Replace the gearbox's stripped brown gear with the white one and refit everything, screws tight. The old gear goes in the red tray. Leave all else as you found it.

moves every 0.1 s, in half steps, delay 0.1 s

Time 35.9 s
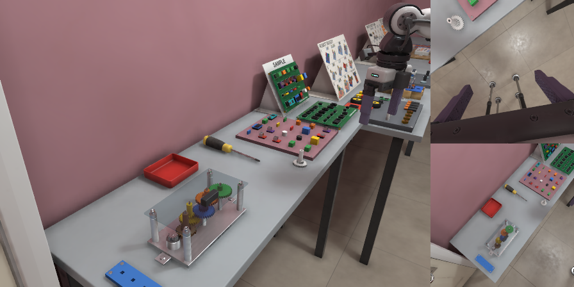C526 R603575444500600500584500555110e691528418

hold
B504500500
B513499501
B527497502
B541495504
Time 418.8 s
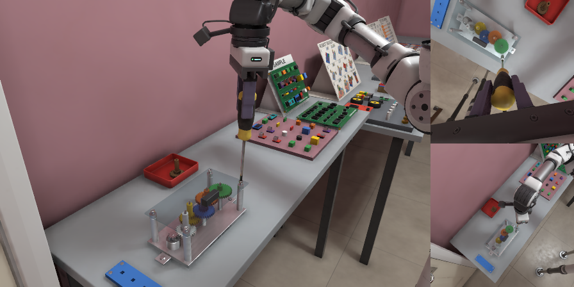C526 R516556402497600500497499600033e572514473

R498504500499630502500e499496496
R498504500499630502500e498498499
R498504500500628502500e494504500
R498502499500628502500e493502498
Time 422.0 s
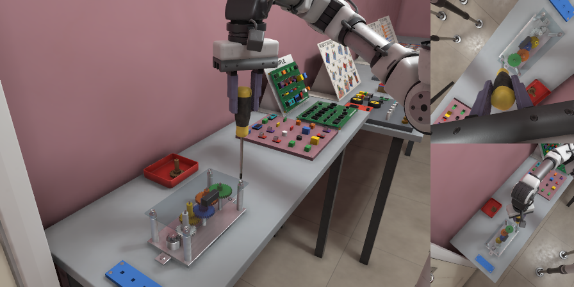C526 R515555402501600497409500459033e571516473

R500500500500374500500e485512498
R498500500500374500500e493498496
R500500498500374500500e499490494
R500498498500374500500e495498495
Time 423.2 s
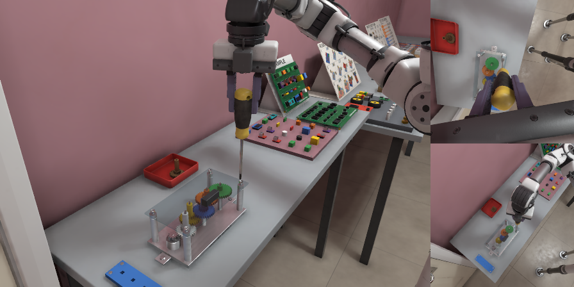C526 R515555402500600503599500489033e566519472

R502500500500374498500e505502505
R500500500498374500500e509498504
R500498500498374500500e505506505
R500498500500374500500e505504505
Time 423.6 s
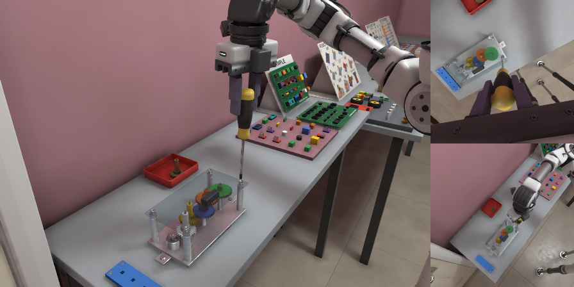C526 R516555402498600503580500560033e568519472

R502500500500382500500e503504503
R502500500500422500500e505498503
R500500500500466498500
hold
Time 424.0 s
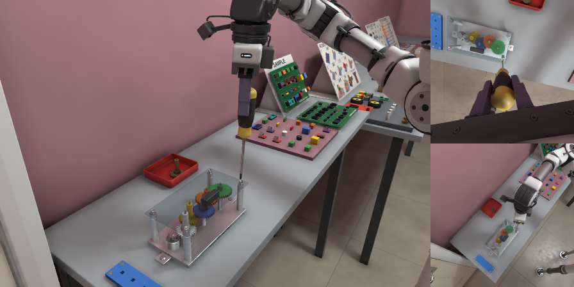C526 R516555402497600500514500599033e569520473

R500500500500500500500
hold
hold
R499502502
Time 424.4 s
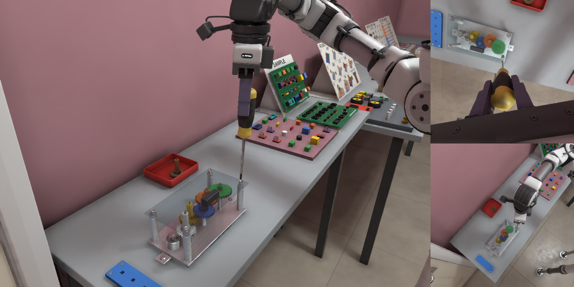C526 R516555402497600500514500599033e568520473

R497504503
R499504502
R500504500
R500508500
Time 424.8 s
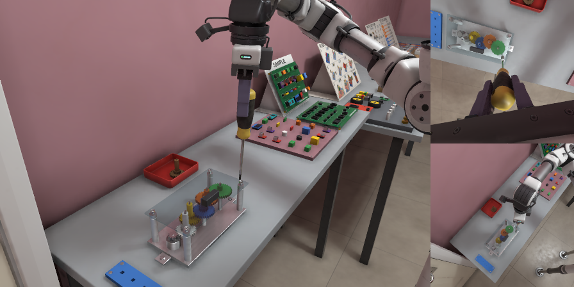C526 R515556402497600500514500599033e569521473

R500510500500508500500
R500510500500548500500
R500510500500594500500
R500510500500622500500
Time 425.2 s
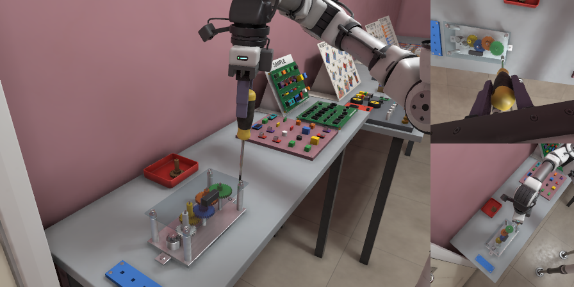C526 R515556402497600501525500597033e569519473

R500510498500628500500e514464488
R500510498500628500500e499492494
R500510500500628500500e497496495
R498510500498628500500e496502499
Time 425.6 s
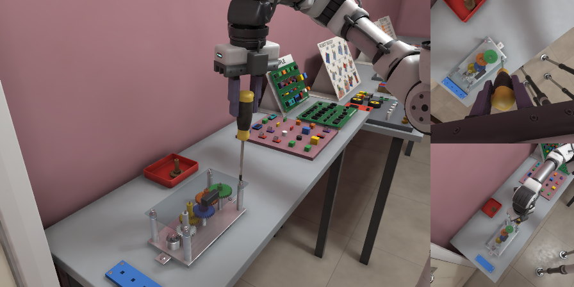C526 R515556402499600504593500536033e572512471

R500510500500630500500e494508501
R498510500500630500500e494508501
R498510500500628500500e497508503
R498510500500628502500e501504504
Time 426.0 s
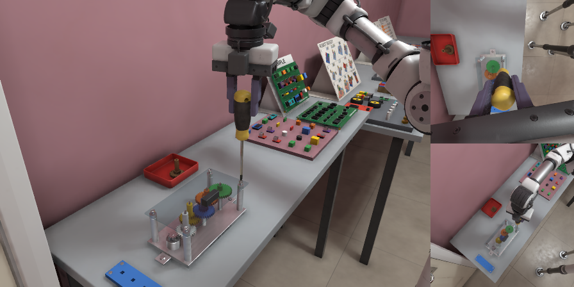C526 R515556402502600503587500451033e571511470

R500510500500628502500e505502503
R498510500500630502500e506508507
R498510500500630502500e502514508
R498510500500630502500e508504506
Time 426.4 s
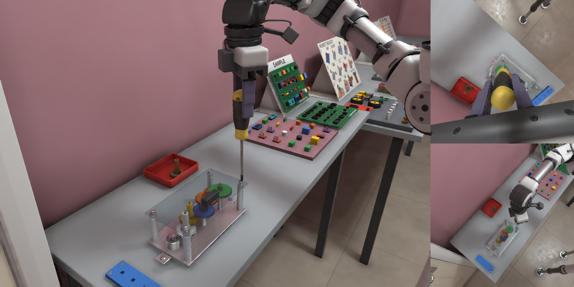C526 R516556402504600501518500402033e571511471

R498510500500628502500e510504508
R498510500500628502500e510504508
R499510502500630502500e510504508
R500510502500630502500e508508508
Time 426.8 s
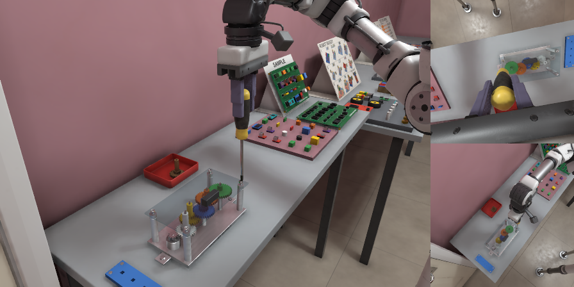C526 R516556402503600498436500423033e572512471

R500510500502630501500e506510509
R500510500502628501500e509496502
R498508500502620500500e522472497
R500502500502574500500e517472494
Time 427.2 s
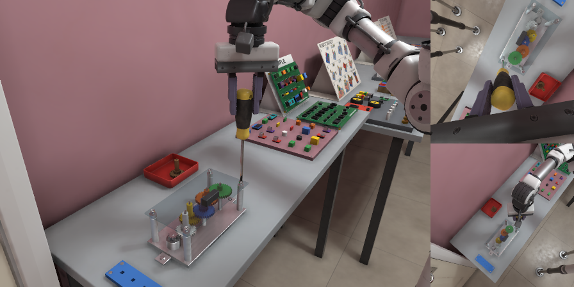C526 R516556402500600496400500501033e574512473

R500494500502518500500
R498492500500450500500
R498492500498404500500
R498498500498380500500
